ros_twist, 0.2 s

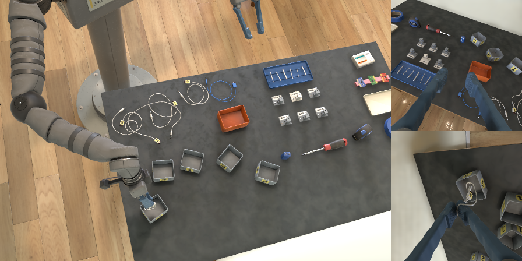R 758 -291 969, 42 2 -91, -87 29 -40, 1. L 493 360 1097, 78 -10 -61, -13 -99 0, 36. Camera 941 -390 2226, -22 28 -93, 60 80 10

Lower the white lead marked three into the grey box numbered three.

right_twist: {linear: {x: 0.017, y: 0.014, z: -0.143}, angular: {x: -0.50, y: 0.05, z: 1.00}}
right_gripper: {position: 0.000}
left_twist: {linear: {x: 0.000, y: 0.000, z: 0.000}, angular: {x: 0.00, y: 0.00, z: 0.00}}
left_gripper: {position: 0.036}
